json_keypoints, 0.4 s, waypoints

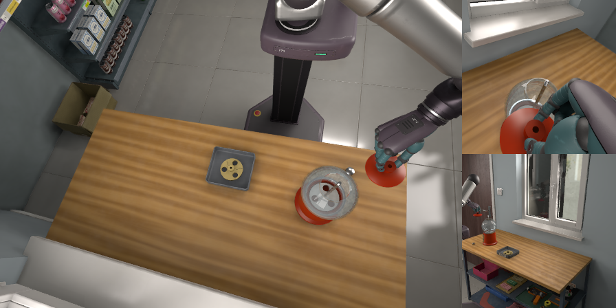R 497 276 338, 30 15 -94, 43 -90 0, 11, tips 15 28 124, 15 64 126, 7 45 63, -10 43 56, -22 42 51. Base. Camera 735 27 939, -31 -20 -93, -23 96 -14
{"arm": {"points": [460.3, 258.5, 451.5, 489.8, 290.1, 338.5, 503.3, 262.0, 338.4], "thumb": [14.8, 28.4, 124.2], "index": [15.0, 64.2, 125.7], "middle": [6.7, 45.0, 62.9], "ring": [-9.8, 43.2, 56.4], "little": [-22.3, 42.2, 51.1]}, "base": [0.0, 0.0, 0.000]}

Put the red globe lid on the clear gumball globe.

{"arm": {"points": [500.5, 188.2, 487.9, 536.8, 207.7, 374.7, 541.6, 188.3, 374.7], "thumb": [17.0, 43.1, 120.4], "index": [17.5, 49.3, 121.3], "middle": [6.6, 44.8, 62.7], "ring": [-9.7, 42.5, 56.8], "little": [-22.0, 42.3, 51.2]}}
